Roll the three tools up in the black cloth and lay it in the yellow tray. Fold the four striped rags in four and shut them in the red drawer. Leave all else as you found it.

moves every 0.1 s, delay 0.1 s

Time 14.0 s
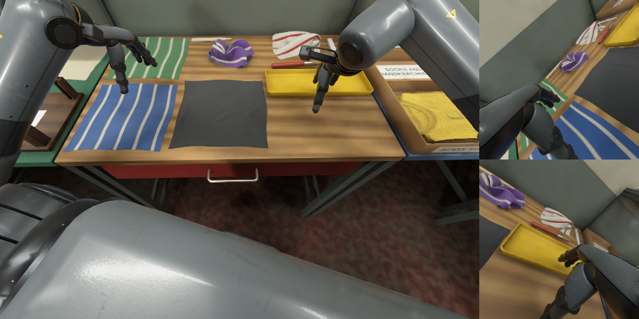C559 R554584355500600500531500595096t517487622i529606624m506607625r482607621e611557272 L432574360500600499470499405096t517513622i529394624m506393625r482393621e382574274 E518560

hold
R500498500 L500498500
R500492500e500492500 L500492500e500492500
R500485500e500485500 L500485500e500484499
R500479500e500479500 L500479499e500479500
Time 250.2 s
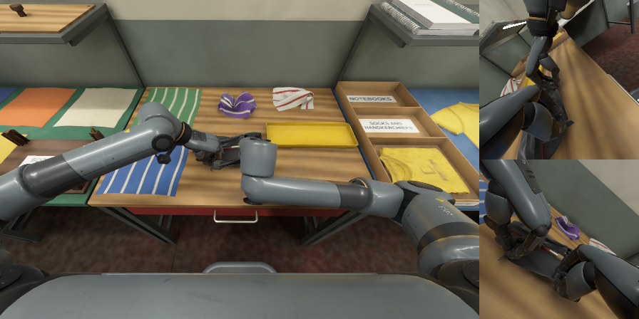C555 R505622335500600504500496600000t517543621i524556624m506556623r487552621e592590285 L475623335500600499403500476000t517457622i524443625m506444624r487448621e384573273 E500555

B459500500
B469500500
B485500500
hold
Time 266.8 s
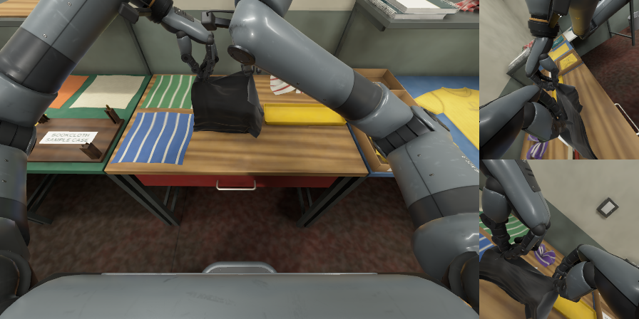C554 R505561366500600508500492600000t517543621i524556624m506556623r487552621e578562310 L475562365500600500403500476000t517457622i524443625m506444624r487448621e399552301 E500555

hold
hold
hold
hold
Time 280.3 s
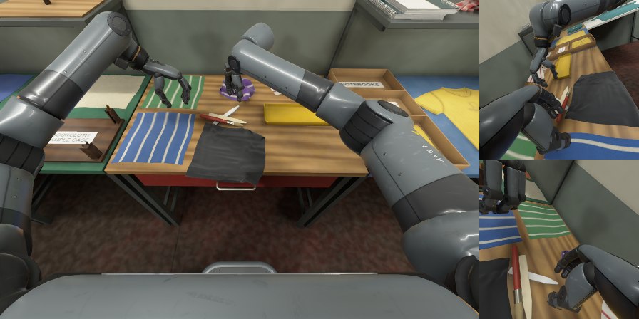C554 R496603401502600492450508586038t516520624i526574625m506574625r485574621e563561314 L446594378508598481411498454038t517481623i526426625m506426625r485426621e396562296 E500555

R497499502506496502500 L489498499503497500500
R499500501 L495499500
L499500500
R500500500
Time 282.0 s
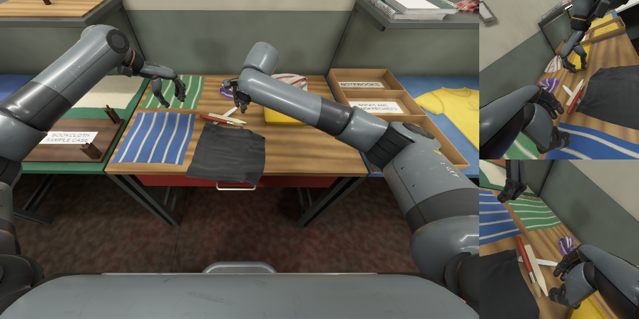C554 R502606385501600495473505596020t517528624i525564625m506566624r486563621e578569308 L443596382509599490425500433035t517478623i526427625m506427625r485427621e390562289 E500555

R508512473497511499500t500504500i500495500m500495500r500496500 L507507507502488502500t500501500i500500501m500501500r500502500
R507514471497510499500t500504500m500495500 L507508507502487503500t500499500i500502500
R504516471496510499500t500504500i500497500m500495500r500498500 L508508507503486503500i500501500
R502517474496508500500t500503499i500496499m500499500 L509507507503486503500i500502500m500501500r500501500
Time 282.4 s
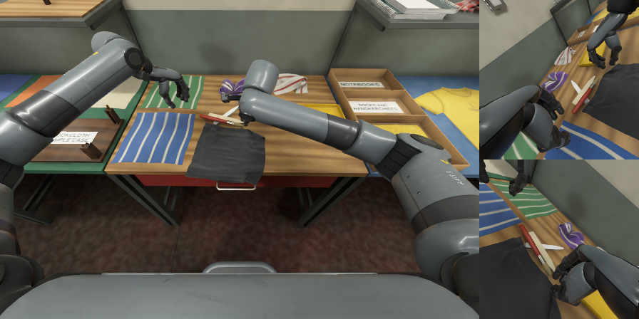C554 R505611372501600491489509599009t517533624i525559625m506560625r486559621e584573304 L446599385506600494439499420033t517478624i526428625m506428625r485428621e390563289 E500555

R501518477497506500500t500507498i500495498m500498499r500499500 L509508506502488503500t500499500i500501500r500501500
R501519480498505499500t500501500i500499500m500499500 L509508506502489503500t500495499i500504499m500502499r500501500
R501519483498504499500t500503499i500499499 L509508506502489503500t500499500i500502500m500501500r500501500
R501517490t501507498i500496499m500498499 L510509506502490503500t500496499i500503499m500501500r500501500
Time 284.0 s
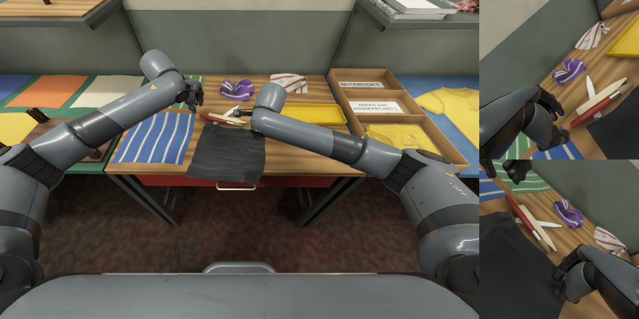C554 R516625372500599486500514599004t517536624i524557624m506557624r486558621e589578298 L458610392500600500475500403026t517474623i525432624m506432624r485431621e399570295 E500555

R511500512 L507505501500498500500t500501500i500500501
R512500514 L507506501i500501500m500501500
R511497514t500497500i500503500m500503500r500503500 L507506501500499500500i500499500
R508490512501502500500 L506506501500499500500
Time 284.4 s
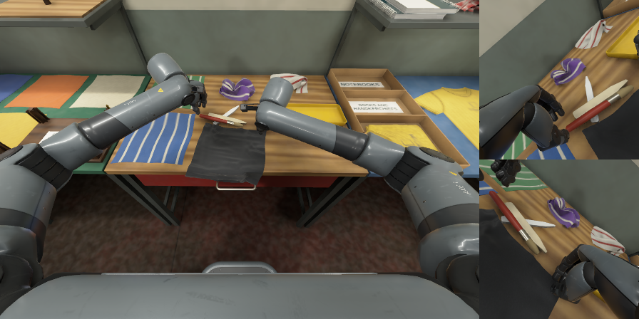C554 R521625377500599486500514599004t517536624i524557624m506557624r486558621e589577299 L461613392500600500477500403026t517474623i525432625m506432624r485432621e401572296 E500555

R504484509502503500500t500497500i500503500m500503500r500503500 L505505501
R502482505502504500500t500497500i500503500m500504500r500503500 L503503500
R502482503502504500500t500497500i500503500r500503500e502492503 L502502500
R501482502503503500500t500495500i500504500m500504500r500504500e502491503 L502502500e500498501
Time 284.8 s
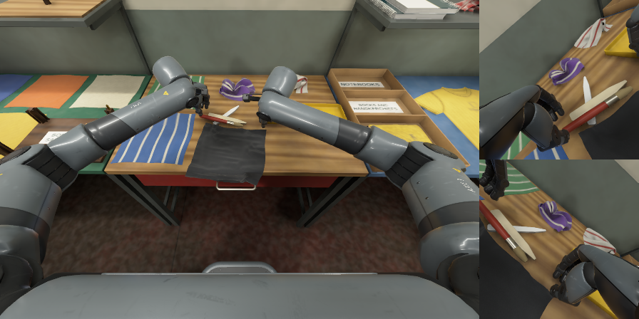C554 R523618381499599488504512599013t517532624i525561624m506562624r486562621e589575300 L463615393500600500477500403027t517475623i525431625m506432624r485432621e403573297 E500555

R500484501502503500500t500497500
R500488501501502500500t500497500i500503500m500503500r500503500 L500501500
R500491501501501499500
hold
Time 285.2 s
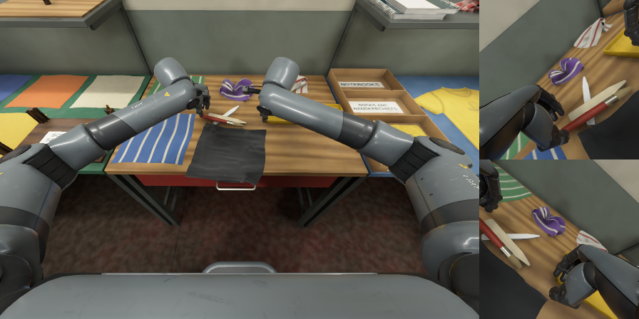C554 R523612382499600491508509599020t517528624i525565624m506565624r486566621e590572301 L463615393500600500478500403027t517475623i525431625m506432624r485432621e403573297 E500555

hold
hold
L500502500
L500505500i500501500
L500509500
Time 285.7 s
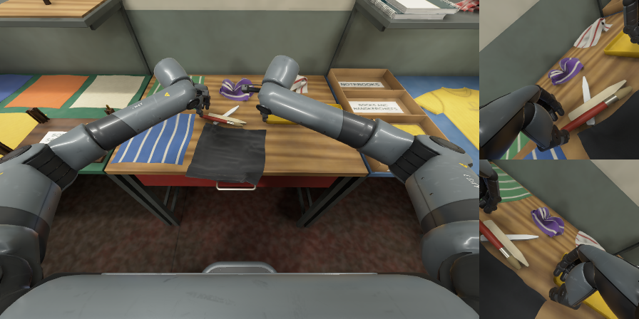C554 R523611382500600491508509599022t517528624i525566624m506566624r486567621e590572301 L463616393500600500477500403027t517475623i525431625m506432624r485432621e403573297 E500555

L499512500r500501500
L499513500t500499500
L499513500
L499510500
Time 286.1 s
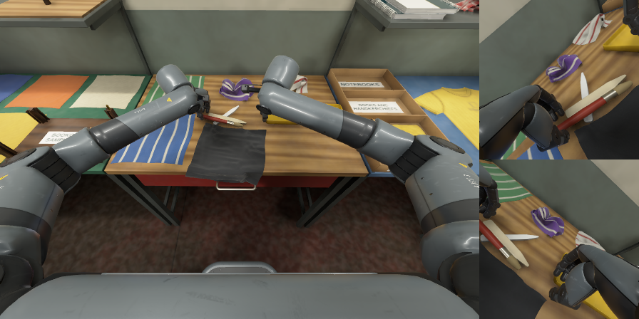C554 R523611382500600491508509599022t517528624i525566624m506566624r486567621e590572301 L463621393500600500478500403026t517475623i525432625m506432624r486432621e403575296 E500555

L500507500
L500503500
hold
hold
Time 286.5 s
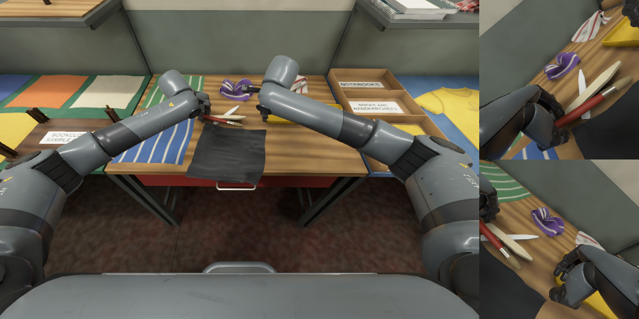C554 R523611382500600491508509599022t517528624i525566624m506566624r486567621e590572301 L463624393500600500477500403025t517474623i525432625m506432624r486432621e404576296 E500555

hold
Lt500501500i500501500
Lt501500500r500502500
Lt500496499i500503499m500501500
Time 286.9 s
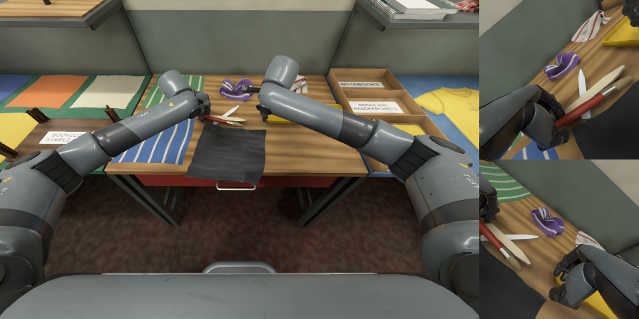C554 R523611382500600491508509599022t517528624i525566624m506566624r486567621e590572301 L463624393500600500477500403025t517474623i525433625m506432624r486432621e404576296 E500555

Lt501491498i500505498m500502499
Lt501488497i500506498m500503499
Lm500503499
Lt499507502i500495502m500501501
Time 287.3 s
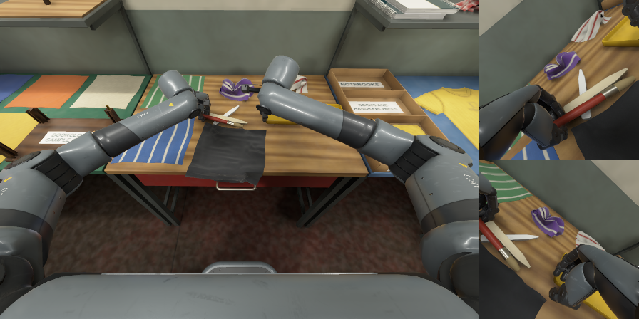C554 R523611382500600491508509599022t517528624i525566624m506566624r486567621e590572301 L463624393500600500477500403014t518466622i525438623m506434624r486434621e404576296 E500555

Lt499505502i500497501m500498501r500504500
Lt500498500i500502500m500501500r500501500
Lt501489497i499507498m500503499
Lt500502501i500500501m500501501
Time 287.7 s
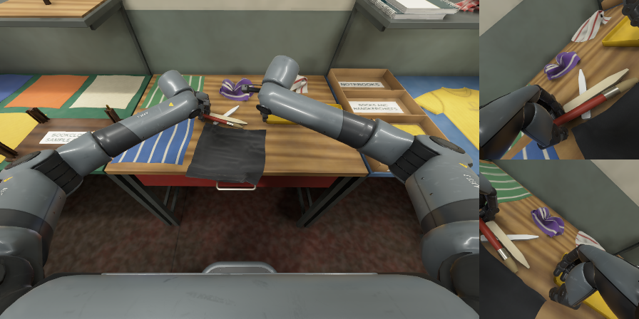C554 R523611382500600491508509599022t517528624i525566624m506566624r486567621e590572301 L463624393500600500478500403017t517469623i525435624m506434624r486437621e404576296 E500555

Lt500504502i500498501m500499501r500504500
Lt500499500i500501500m500501500r500502500
Lt501490497i500506498m500504498
Lt500501500i500499500m500501500
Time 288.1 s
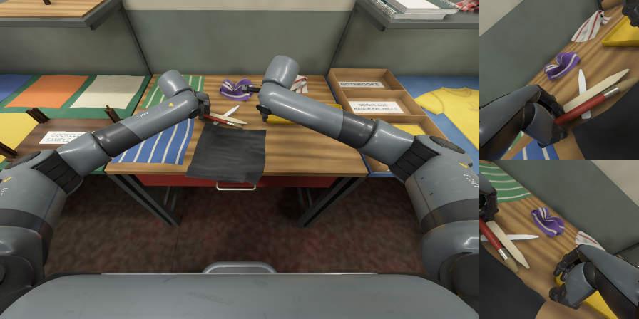C554 R523611382500600491508509599022t517528624i525566624m506566624r486567621e590572301 L463624393500600500477500403015t517467623i525437624m506436625r486438621e404576296 E500555

Lt500500501i500500501r500504500
Lt500497500i500502500m500501500r500502500
Lt501490497i499506498m500503499
Lt500502500i500501500m500500501r500501500
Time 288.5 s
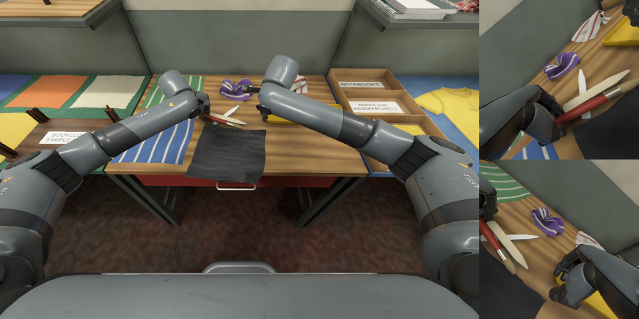C554 R523611382500600491508509599022t517528624i525566624m506566624r486567621e590572301 L463624393500600500477500403010t517464623i525439624m506437624r486440621e404576296 E500555

Lt500501500i500501500m500500501r500500501
Lt500497499i500503499m500501499
Lt500491497i500505498m500503498r500499500
Lt500493498r500502499
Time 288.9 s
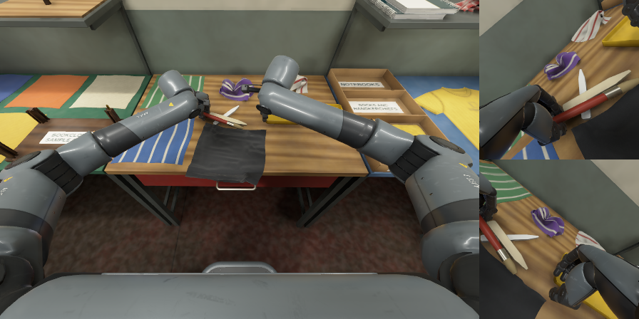C554 R523611382500600491508509599022t517528624i525566624m506566624r486567621e590572301 L463624393500600500477500403004t518461622i525442623m506439624r486440622e404576296 E500555

Li500502500
Lr500503500
Lt501497499r500503500
Li500503499m500501500
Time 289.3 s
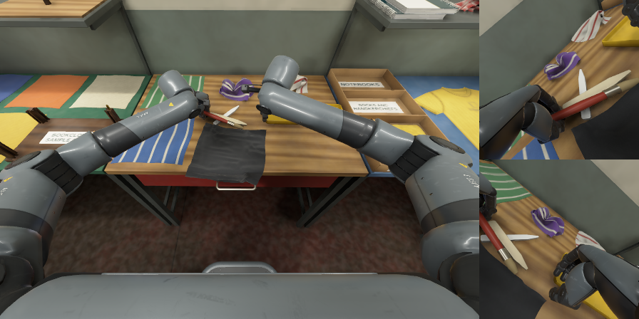C554 R523611382500600491508509599022t517528624i525566624m506566624r486567621e590572301 L463624393500600500477500403000t517456620i524444623m506441623r486442621e404576296 E500555

hold
hold
hold
hold
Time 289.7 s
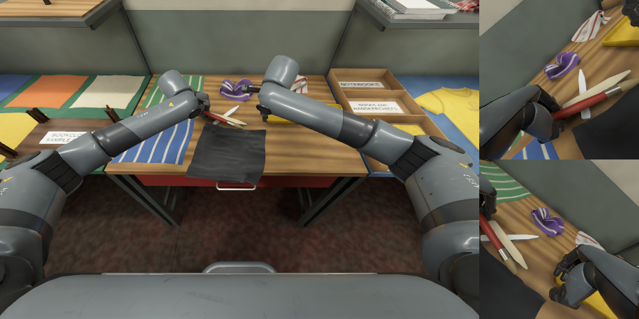C554 R523611382500600491508509599022t517528624i525566624m506566624r486567621e590572301 L463624393500600500477500403000t518456620i524444623m506442623r487444621e404576296 E500555

hold
L500498500
L500496499
L500494499
L499492500
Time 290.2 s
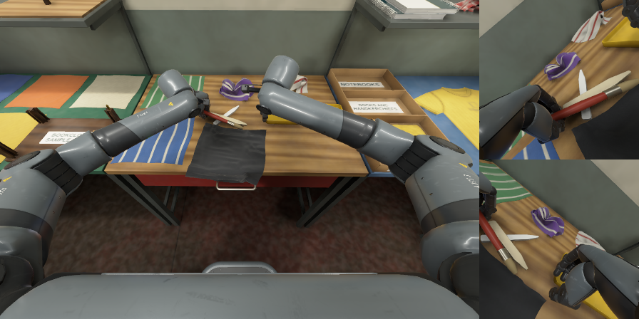C554 R523611382500600491508509599022t517528624i525566624m506566624r486567621e590572301 L463623393500600500477500403000t518456620i524444623m506442623r487444621e403576296 E500555

L499491500
L500490499t499507504i500497502m500499502r500502500
L500490499t499505504i500500502m500502502r500504500
L500491500t500502502i500502501m500503501
